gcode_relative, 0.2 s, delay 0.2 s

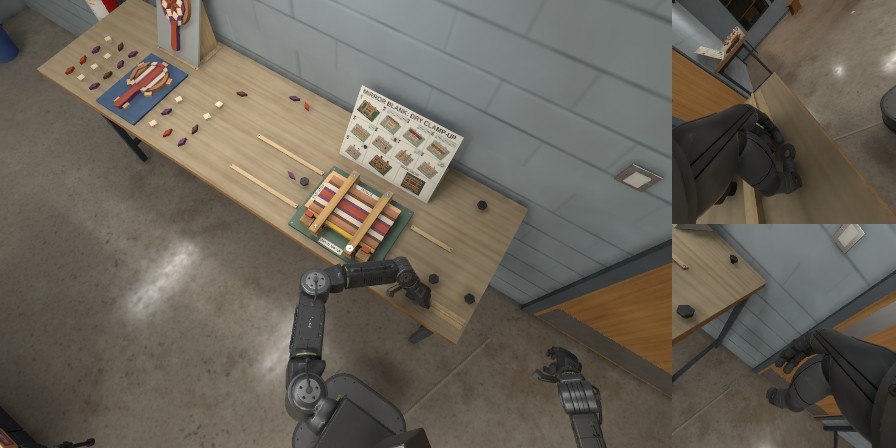R 523 -290 231, -1 0 -100, 100 0 -1, 27, tips 12 20 104, 20 59 105, 5 59 105, -8 34 56, -18 33 50. L 526 87 0, 0 0 -100, 0 100 0, 13, tips 14 -22 90, 14 -57 92, 5 -36 62, -8 -34 56, -18 -32 50. Base. Camera 137 158 1355, 32 23 -92, 57 -82 0

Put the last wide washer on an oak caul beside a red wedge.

T1 G91 G1 X0.0 Y0.0 Z0.0 A0.0 B0.0 C0.0 S26.4
T2 G91 G1 X-0.2 Y0.5 Z-1.9 A0.0 B0.0 C0.0 S13.0
